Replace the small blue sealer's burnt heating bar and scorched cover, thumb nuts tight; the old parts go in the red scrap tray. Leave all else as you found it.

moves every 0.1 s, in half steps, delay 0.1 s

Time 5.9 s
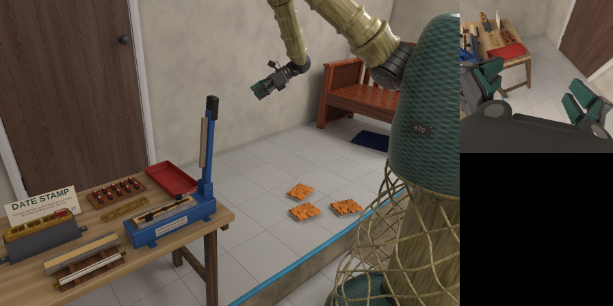C527 R526597588416553486496519598112e539472533

R503500500
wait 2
R502502501498504499500
R500504503496506499500
R499504502494508498500
R498506503494510495500
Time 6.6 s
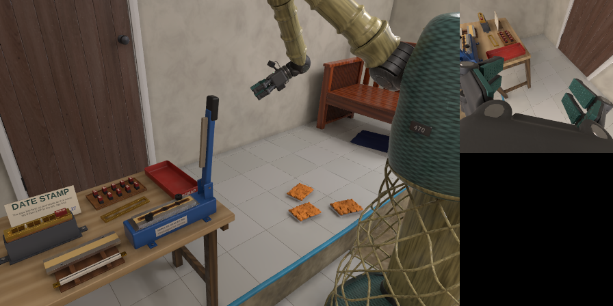C527 R526598589416553487498520598112e540472533

R498506503492512494500
R498506503489514495500
R496506505488516496500
R495506506487518493500
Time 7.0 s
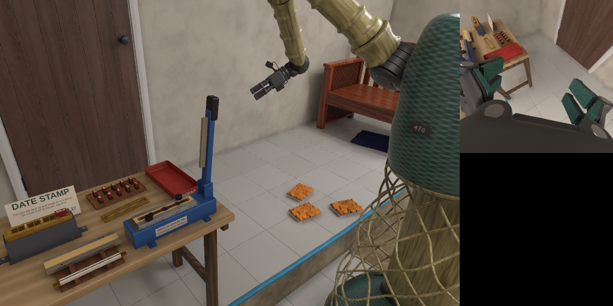C527 R524599589417556491507527596112e541471532

R494506505486522492500
R493506503485524494500
R495508504482526494500
R495508506480528493500e507490473
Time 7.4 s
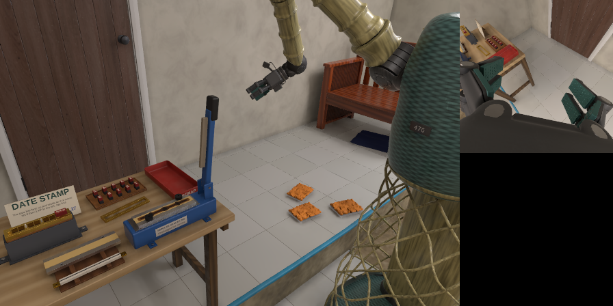C527 R522600590419559497524536590112e542468529

R494508508480532493500e506492467
R494508505479534495500e509490467
R496508505477536494500e511488468
R498508506476538495500e511486468
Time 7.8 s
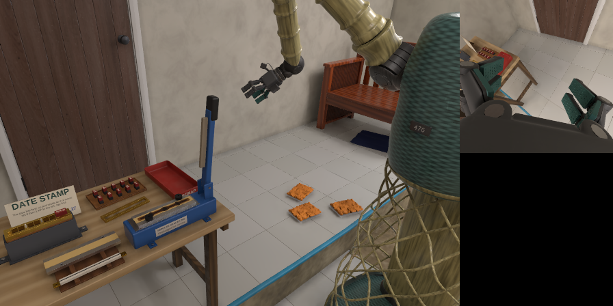C527 R521602592423563506545548575112e545465527

R499506504476540495500e511486468
R499506502475544497500e513486465
R499506502472546497500e515486466
R502504501472548497500
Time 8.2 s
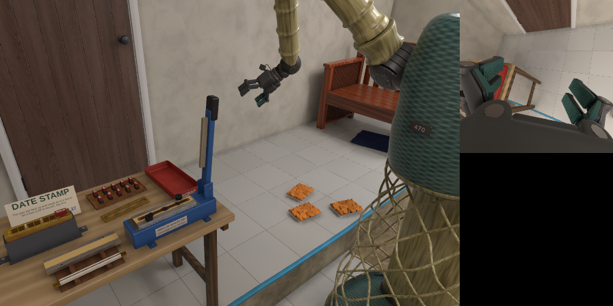C527 R520604592428568516566558548112e548462523

R502502501473550500500e516484464
R503500500473552503500e511488461
R502498497473554503500e515486462
R502494497474556506500e520484462
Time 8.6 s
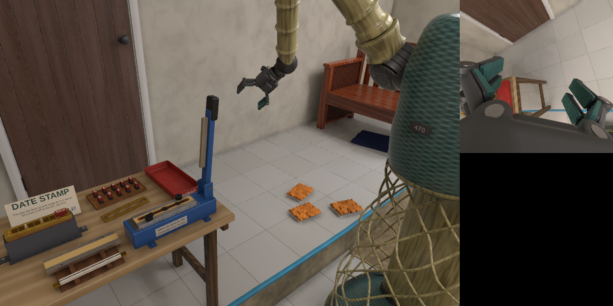C527 R519604592437573526577564507112e552458519

R500492497473558507500e520486462
R497486498473560510500e522484462
R494480495472562515500e525484462
R492476494473562517500e525484462
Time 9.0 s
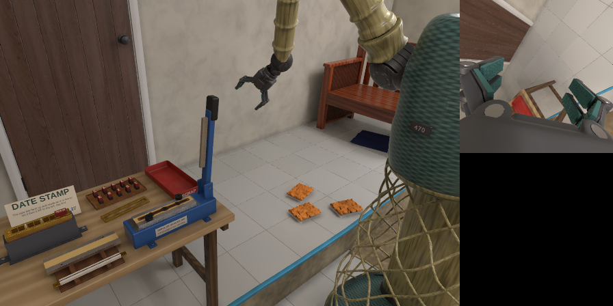C527 R519602592447576536566564462112e558453514

R489472492474562518500e528484461
R487468491475562521500e528484461
R484464488474564526500e528486461
R483462486473564527500e528486461
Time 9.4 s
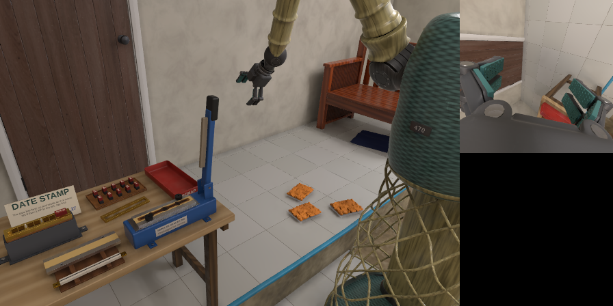C527 R516596590455578543530559425112e566448508

R483460483473564527500e528486461
R482460477473562527500e530488462
R484460471470562528500e531490463
R483460468470560528500
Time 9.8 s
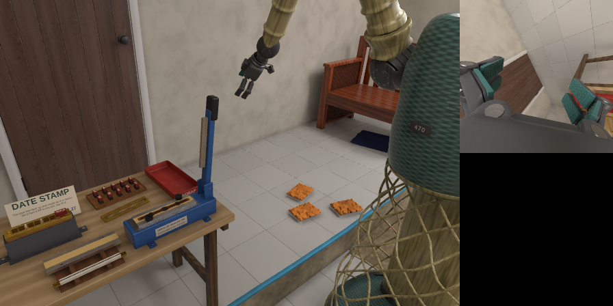C527 R512588586461579547479542412112e574443502

R486462465470560528500
R486462461468560527500
R487462456470556525500e528494468
R487464453470554525500e528494471
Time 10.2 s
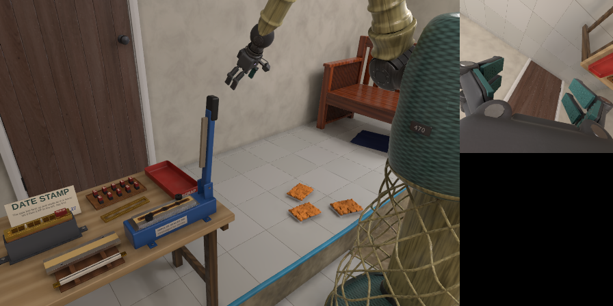C527 R508579578466583545434514426112e584439496

R488464452468554524500e525496472
R490464449468554521500e525496472
R490466446469552519500e524496473
R491466444470548518500e523498475
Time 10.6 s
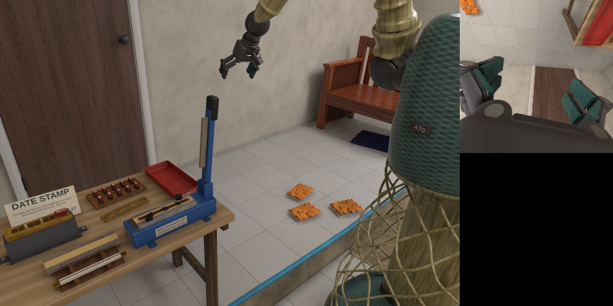C527 R505571567469587538410486459112e592436491

R493468445471546516500e521498478
R493466445471544516500
R493468445471540513500
R494470444472538512500e516500482
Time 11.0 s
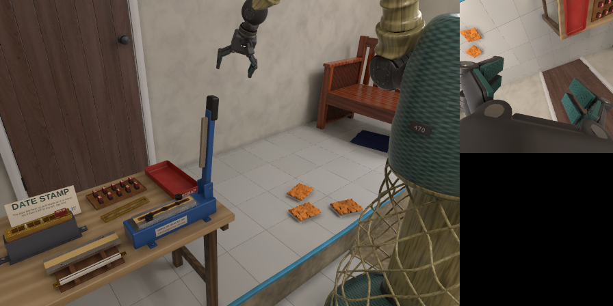C527 R503563554470591529405470498112e600435487

R494470446473536510500e516500484
R496470450474534508500e513502485
R498472452474532508500e512502484
R498474452475528507500e508502486
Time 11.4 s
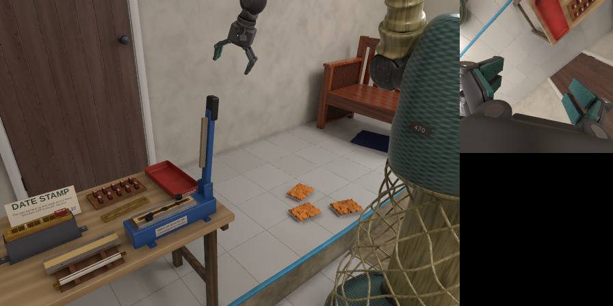C527 R501556542470594519411466531112e607434484

R498476454479526505500e505502486
R499476460480524503500
R500478463482522504500
R502482467483518503500
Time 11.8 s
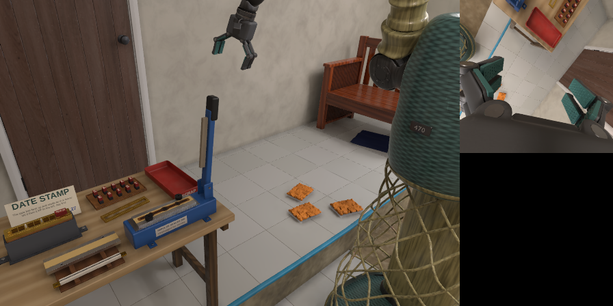C527 R501551532470595510421469553112e612433481

R502484470486514502500e497504493
R500484476489512502500e496504495
R501488481490510500500e493504493
R502492484492508501500e489504492
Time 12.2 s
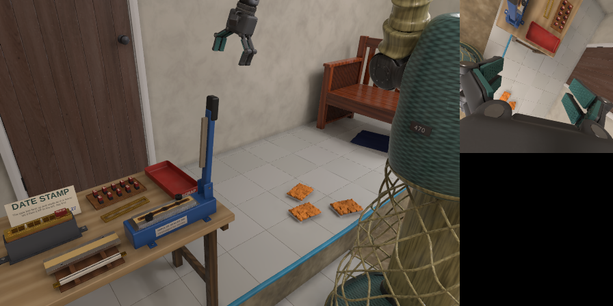C527 R501547526469595503429474565112e616433480

R501494488494506501500e487504493
R504496495497504500500
hold
hold
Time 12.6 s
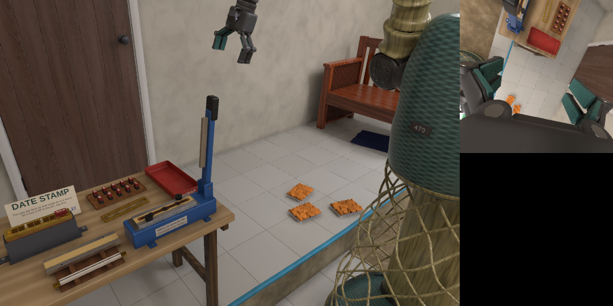C527 R500545523469595501432477570112e617433479

R503500500
hold
hold
hold
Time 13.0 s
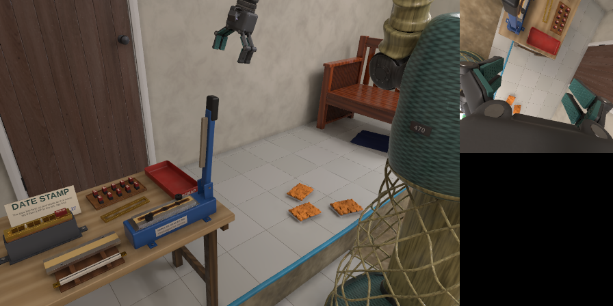C527 R501545523469595501432477570112e617433479

hold
R506502502
hold
R504500501
hold
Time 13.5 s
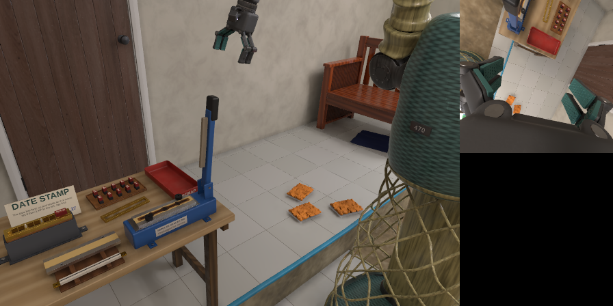C527 R501545523469595501432477570112e617433479

hold
Re483502503
Re486494522
Re489490539
Re489492536
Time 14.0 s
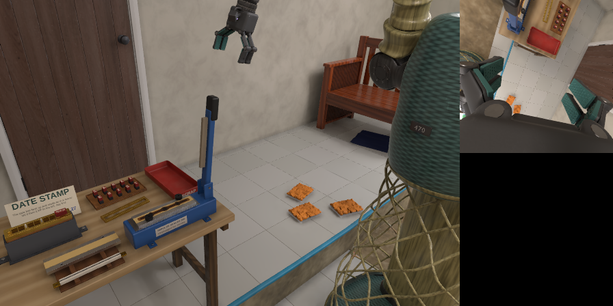C527 R501545523469595501432477570112e618432482

hold
hold
hold
B501500501
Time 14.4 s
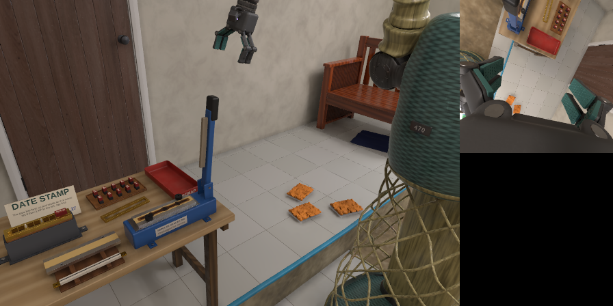C527 R501545523469595501432477570112e619430487

B503500506
B507500514
B511500522
R499502494 B515500530
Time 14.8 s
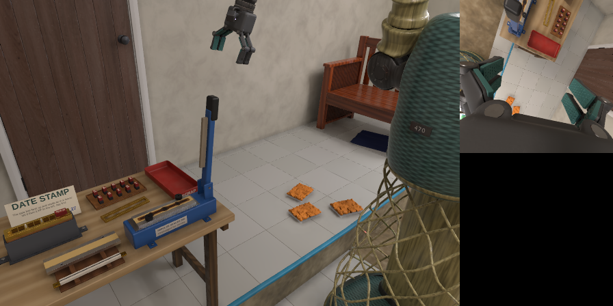C527 R498545517469595500430477568112e618430486

B519501538
B523501546
B527501552
R502502497 B530502558
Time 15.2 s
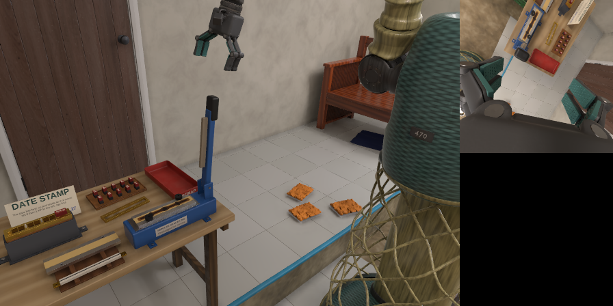C527 R487545490469595496423477559112e610430474

R502500497 B533502565
R502500497 B535502569
B537502574
B538503579
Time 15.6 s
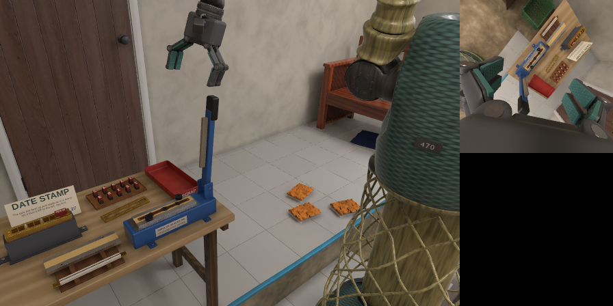C527 R477545444471595490413477543112e601430454

B541503582
R506500492 B542503580
B543503582
B543503583
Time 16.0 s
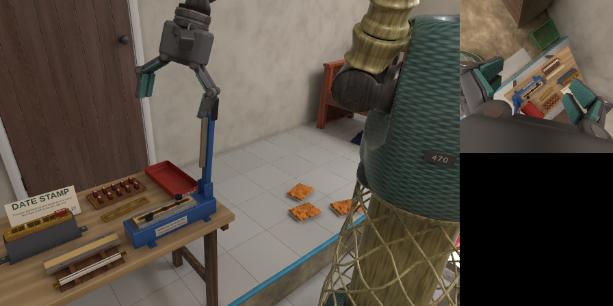C527 R475546389474595483405478521112e596431424

B543503583
R516496492 B543503582
B541503579
B539503576
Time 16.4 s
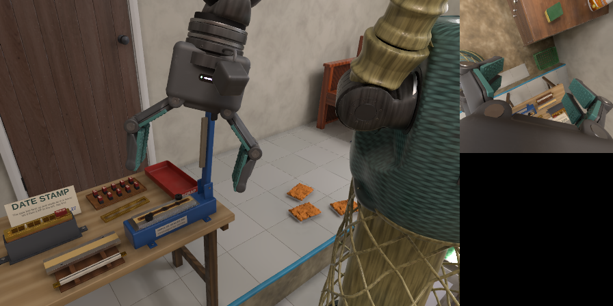C527 R493545327478595478403477496112e601431393

B538503573
B536502568
B533502562
B529502557
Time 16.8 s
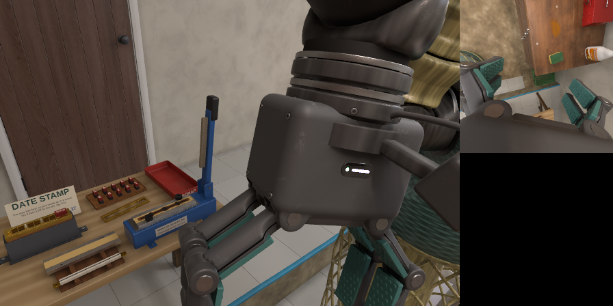C527 R516546283484595474406477475112e604430370

R496502495 B526502552
B523502544
R500502500 B520501536
B515501528
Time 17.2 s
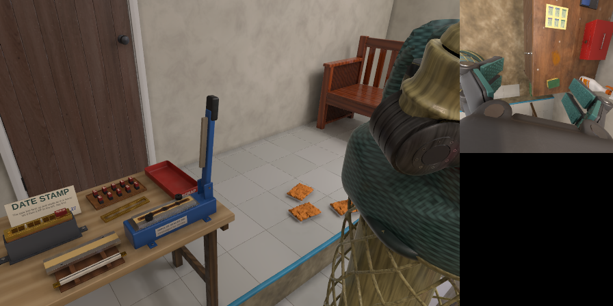C527 R537546253488595472411478461112e612431351

R501492513498500499500 B511501522
B507501514
R496502499
B502501498
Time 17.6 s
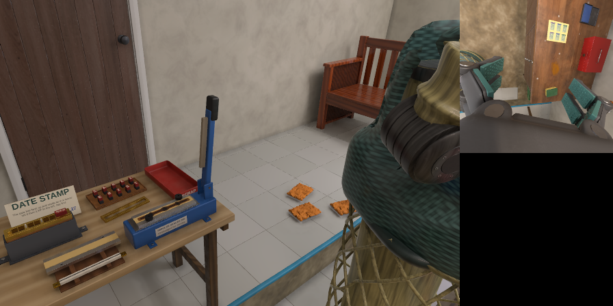C527 R546545245490595471413478457112e616431344

B504501491
B506501484
B509500476
B513500468
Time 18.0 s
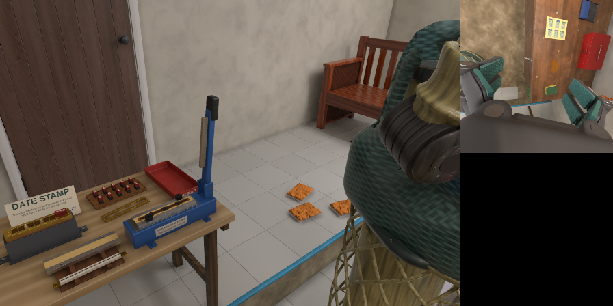C527 R542545247489595471411477460112e615430343

R497500500 B516500461
B518500455
R499500502 B520500448
B523499441
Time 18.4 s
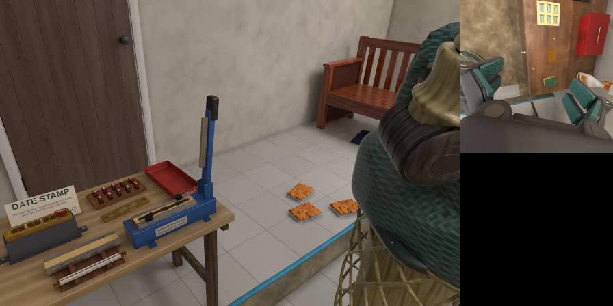C527 R525545252486595472407478470112e609430340

B525499436
B528499431
B530498425
R500500500 B531498420
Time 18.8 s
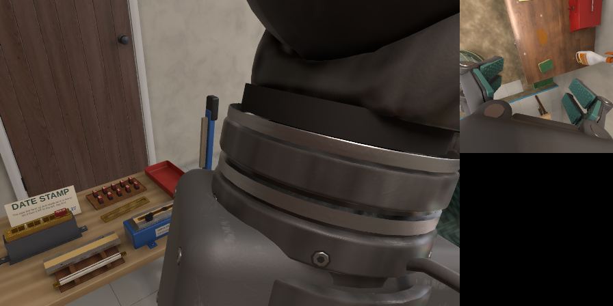C527 R500545265481595475403478487112e599430336

B532497419
B534497415
B534497414
R500500500 B535497413
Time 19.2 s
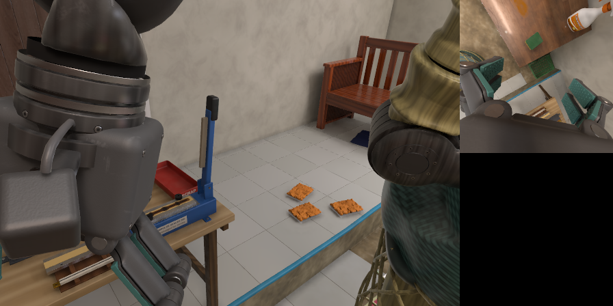C527 R471545288476595480403478510112e585430334

B536496412
B536496413
B536496414
B536496416
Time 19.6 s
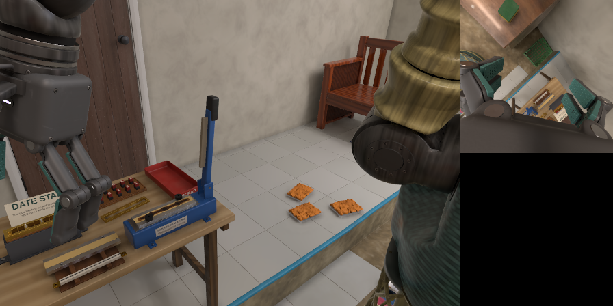C527 R448545321472595487409478535112e569430336

B535497418
B534497421
B533497422
B532497426
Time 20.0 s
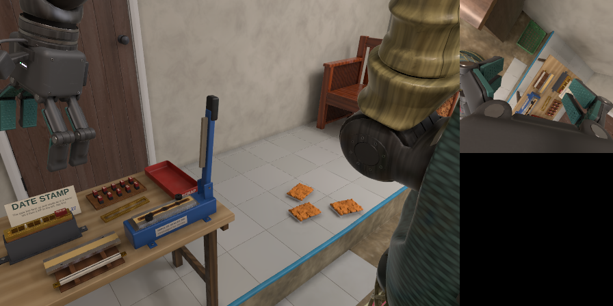C527 R434545356470595495421478557112e555430341

B531497429
R501498498 B529497433
B526497439
B524498445
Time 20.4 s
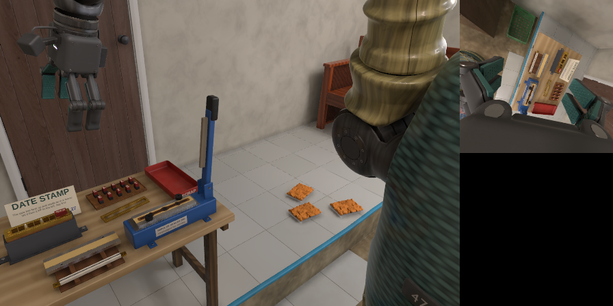C527 R429545389469595501435478573112e544430348

B522498449
R500500497 B520498454
R500500497 B518498459
B515498466
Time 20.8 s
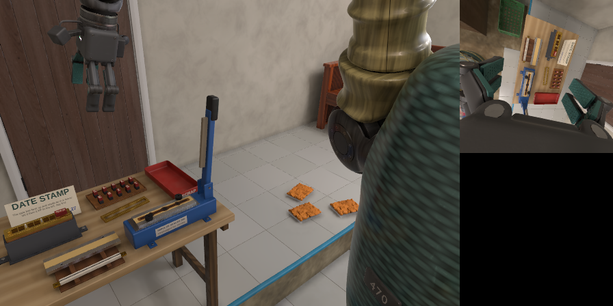C527 R429545412470595506447478582112e537430354

B511498472
R502498497 B509499478
B506499485
R500500497 B503499491
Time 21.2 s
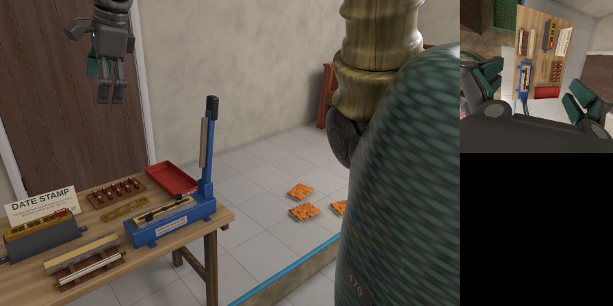C527 R431545424470595508453478585112e533430358

R500500497
hold
hold
hold
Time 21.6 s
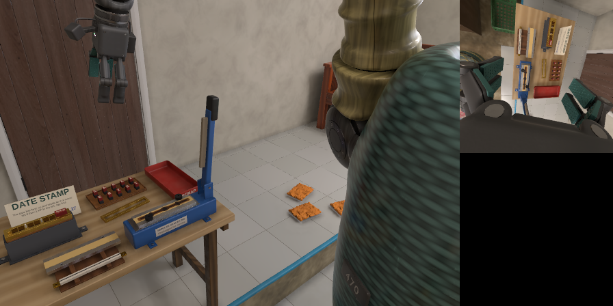C527 R431545425470595509454478586112e532430359

hold
hold
hold
hold
hold
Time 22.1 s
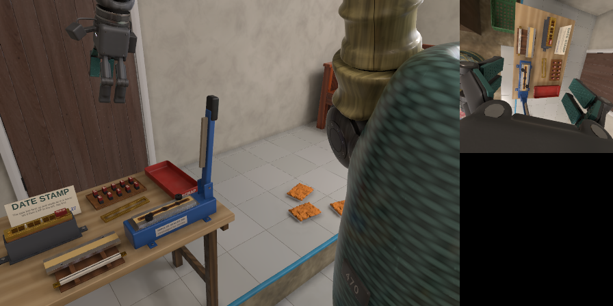C527 R431545425470595509454478586112e532430359

B500500500
R500506500e500506500
R501518498e500518500
R501530498e500532500
R500540500e500540500
R500550500e496544502
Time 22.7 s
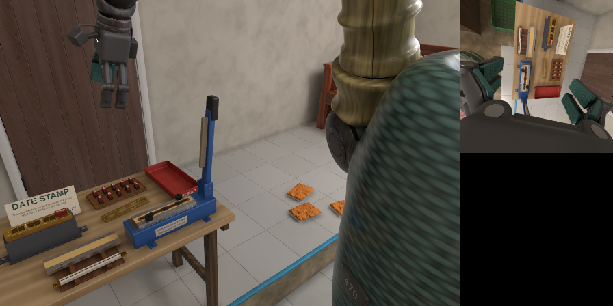C527 R431549425470595509454478586112e532434359

R500554500e495544504
R500546500e499542502
R500540500e500542500
R501538498e501540498
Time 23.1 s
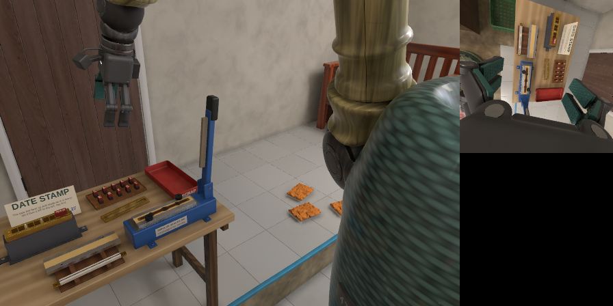C527 R431560425471595509454478586112e531443359

R501538498e501540498
R500538500e500540500
R500540500e500540500
R500540500e500540500
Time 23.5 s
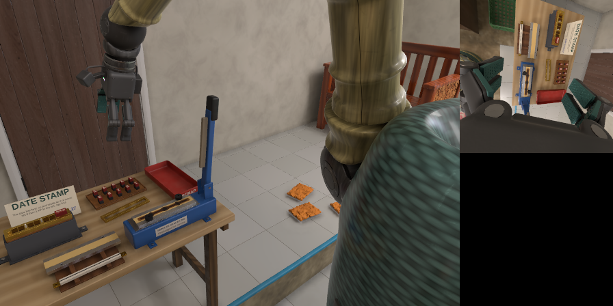C527 R431569425470595509454478586112e532452359

R501540498e500542500
R501538498e503542500
R501540498e500542500
R500540500e500540500
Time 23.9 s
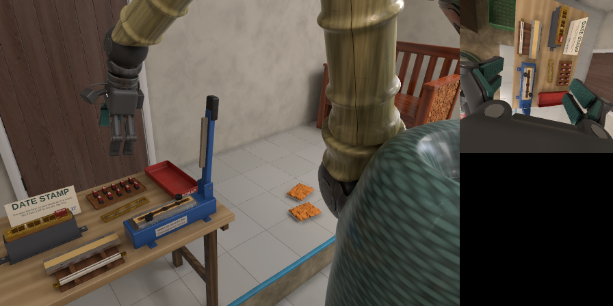C527 R431578425470595509454478586112e532461359

R500534500e501540498
R500522500e505536496
hold
R501500498
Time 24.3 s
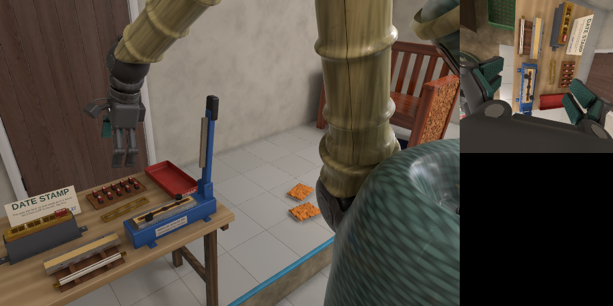C527 R431585425470595509454478586112e532470359

hold
hold
hold
R504516505497508500460
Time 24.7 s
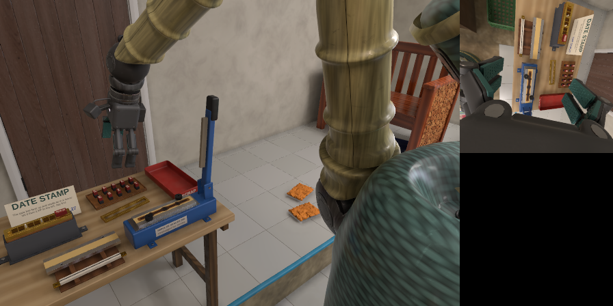C527 R431585425470595509454478586112e532470359

R506536509494520501460
R508558516490536497460
R510574520484550496460
R511584523480564493467
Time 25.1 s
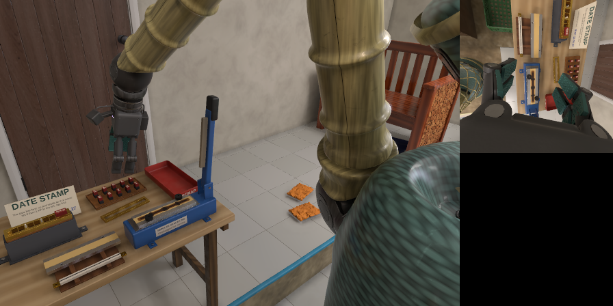C527 R432592427472596509467482593070e526472358

R514590525479576488500
R516592526479582485500
R514592525482584484500
R516592526487584483500
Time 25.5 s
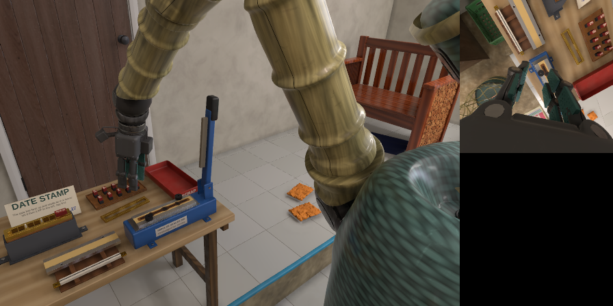C527 R435611433485599505519498598038e505482356

R514590525492578484500e396578494
R514586522494568488500e413570508
R514580522496554492500
R511570515498534496500
